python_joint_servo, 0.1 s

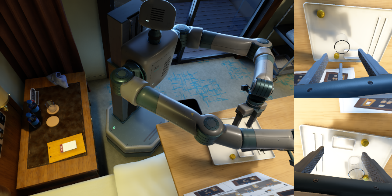R joints 96 -1 -90 38 105 -96 -98, 743 19 877, -16 14 -98, -67 -74 0, 110. L joints 98 25 -83 102 88 -89 47, 632 38 929, 22 -13 -97, 50 87 0, 88. Torso joints 547. Base. Camera 473 -632 1769, -30 47 -83, 76 64 9
right.servo_j([1.669, -0.012, -1.562, 0.663, 1.829, -1.682, -1.713])
right.gripper.move(0.110)
left.servo_j([1.715, 0.431, -1.443, 1.772, 1.541, -1.549, 0.828])
left.gripper.move(0.088)
torso.move(0.547)
base.move(0.000, 0.000, 0.000)

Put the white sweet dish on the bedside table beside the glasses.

right.servo_j([1.644, -0.011, -1.564, 0.673, 1.815, -1.662, -1.708])
right.gripper.move(0.102)
left.servo_j([1.683, 0.430, -1.458, 1.778, 1.507, -1.526, 0.834])
left.gripper.move(0.081)
